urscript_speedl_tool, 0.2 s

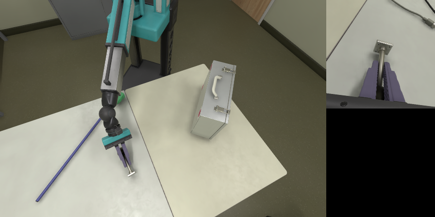R -166 791 109, 29 63 -72, -86 -16 -49, 12. Camera 825, 2 88 47, 100 -2 0

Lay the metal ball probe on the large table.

speedl(in_tool([-0.023, -0.005, 0.019, 0.00, 0.00, 0.00]), a=5)
rq_move(254)
